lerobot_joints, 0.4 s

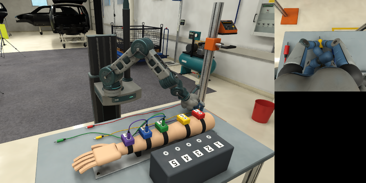R joints 19 -58 41 103 -33 3 96, 498 406 8, 1 71 -71, 70 -51 -50, 0, tips 0 -16 158, 19 0 159, 0 -15 129, 24 0 98. Torso joints 530. Base. Camera 1150 -339 552, -81 40 -42, 44 90 1
{"j1.pos": 19.0, "j2.pos": -57.7, "j3.pos": 41.3, "j4.pos": 103.1, "j5.pos": -33.1, "j6.pos": 2.6, "j7.pos": 96.2, "grip.pos": 0, "thumb_x.pos": 0.0, "thumb_y.pos": -15.6, "thumb_z.pos": 157.9, "index_x.pos": 18.8, "index_y.pos": 0.0, "index_z.pos": 159.2, "middle_x.pos": 0.0, "middle_y.pos": -15.0, "middle_z.pos": 129.3, "ring_x.pos": 23.6, "ring_y.pos": 0.0, "ring_z.pos": 97.7, "t1.pos": 530.1, "forward.pos": 0.0, "left.pos": 0.0, "turn_left.pos": 0.0}

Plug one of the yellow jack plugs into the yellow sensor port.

{"j1.pos": 19.3, "j2.pos": -58.0, "j3.pos": 35.3, "j4.pos": 104.1, "j5.pos": -31.5, "j6.pos": 8.2, "j7.pos": 96.0, "grip.pos": 0, "thumb_x.pos": 0.0, "thumb_y.pos": -1.7, "thumb_z.pos": 150.0, "index_x.pos": 2.6, "index_y.pos": 0.0, "index_z.pos": 151.4, "middle_x.pos": 0.0, "middle_y.pos": -17.9, "middle_z.pos": 126.6, "ring_x.pos": 23.5, "ring_y.pos": 0.0, "ring_z.pos": 99.4, "t1.pos": 530.3, "forward.pos": 0.0, "left.pos": 0.0, "turn_left.pos": 0.0}
